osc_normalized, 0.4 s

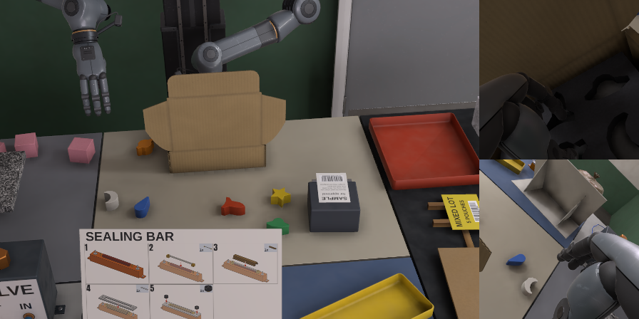R 519 -241 260, 0 0 -100, 99 13 0, 96, tips 17 -13 122, 29 106 123, 6 107 125, -18 107 121. L 435 45 54, 1 0 -100, -97 -24 -1, 23, tips 17 -19 123, 26 -73 125, 6 -43 74, -13 -40 66. Base. Camera 2088 6 1256, -79 5 -61, 8 100 -2

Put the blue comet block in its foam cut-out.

[0.000, 0.000, 0.000, 0.000, 0.000, 0.000, -1.00, 0.000, 0.000, 0.000, 0.000, 0.000, 0.000, 0.000, 0.000, 0.000, 0.000, 0.000, 0.000, 0.001, -0.001, 0.064, 0.000, 0.000, 0.000, 0.52, 0.000, 0.000, 0.000, 0.000, 0.000, 0.000, 0.000, 0.000, 0.000, 0.000, 0.000, 0.000, 0.000, 0.000, 0.000]
